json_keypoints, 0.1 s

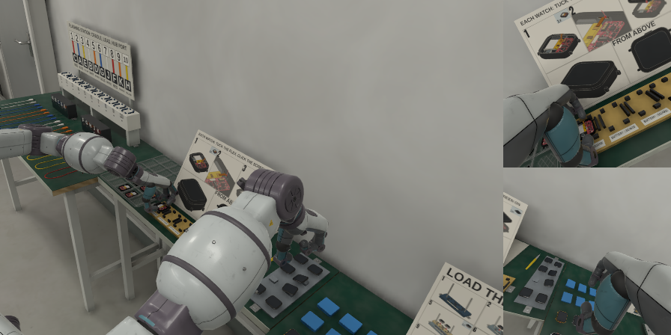R 787 -515 278, -1 1 -100, 100 0 -1, 22, tips 24 29 133, 25 87 135, 8 55 93. L 718 156 13, 5 -13 -99, -98 -21 -2, 22, tips 24 -29 134, 25 -87 135, 9 -55 86. Base. Camera 302 -979 868, 51 71 -49, 83 -55 8
{"right": {"points": [787.8, -515.8, 398.1, 766.3, -514.5, 278.2, 808.1, -514.5, 278.0], "thumb": [24.0, 28.8, 133.4], "index": [25.2, 87.3, 135.0], "middle": [8.3, 54.5, 92.9]}, "left": {"points": [712.2, 171.4, 131.8, 697.6, 151.3, 12.5, 739.0, 160.0, 13.5], "thumb": [24.0, -28.7, 133.5], "index": [25.4, -87.4, 135.4], "middle": [8.6, -55.3, 85.9]}, "base": [0.0, 0.0, 0.000]}

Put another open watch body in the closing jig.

{"right": {"points": [787.8, -515.7, 398.1, 766.2, -514.5, 278.2, 808.2, -514.5, 278.0], "thumb": [24.0, 29.2, 133.1], "index": [25.2, 87.3, 134.9], "middle": [8.3, 53.8, 92.9]}, "left": {"points": [712.2, 171.5, 131.9, 697.8, 151.3, 12.6, 738.8, 160.0, 13.6], "thumb": [23.7, -29.0, 133.5], "middle": [8.6, -54.8, 91.4]}}
